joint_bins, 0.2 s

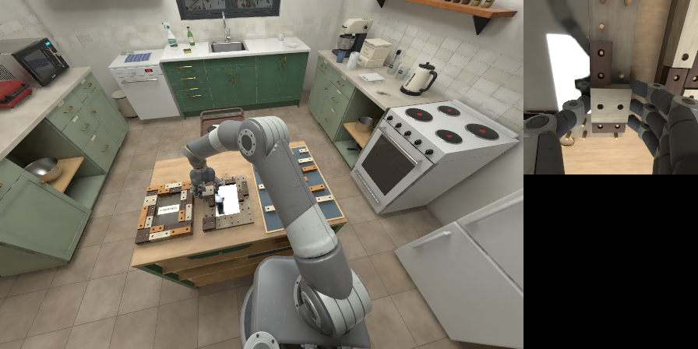R joints -28 53 25 82 -38 57 -60, 516 466 46, -1 6 -100, -24 97 6, 54, tips 0 -40 176, 30 37 178, 0 37 178, -30 37 178. Torso joints 831. Base. Camera 16 160 815, 63 3 -78, 4 -100 0

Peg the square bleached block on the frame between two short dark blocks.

128 127 128 129 128 128 128 93 128 123 128 128 131 128 128 132 128 128 131 128 128 128 128 128
